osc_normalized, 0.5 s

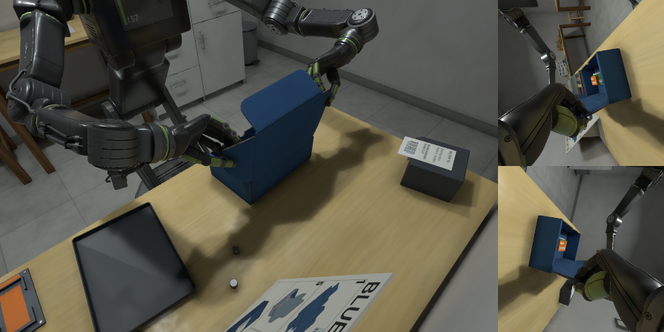R 620 -145 942, 60 56 -57, -69 72 -1, 0, tips 15 38 124, 21 52 125, 4 54 125, -12 55 122, -27 52 110. L 627 149 940, 57 -59 -57, 72 69 1, 3, tips 14 -36 123, 21 -51 124, 4 -57 124, -13 -60 121, -27 -54 108. Base. Camera 965 -392 1327, -55 47 -70, 68 73 -5

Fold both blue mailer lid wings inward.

[-0.142, 0.096, -0.014, 0.042, -0.076, -0.380, 1.00, -0.003, 0.013, -0.001, 0.000, 0.000, 0.000, 0.000, 0.000, 0.000, 0.000, 0.000, 0.000, 0.004, -0.010, -0.004, -0.196, -0.101, -0.005, -0.040, -0.073, 0.471, 1.00, 0.006, -0.007, 0.002, 0.003, 0.001, 0.007, 0.000, 0.000, 0.000, 0.000, 0.020, 0.000, 0.000, 0.000, 0.000, 0.000, 0.000, 0.000]
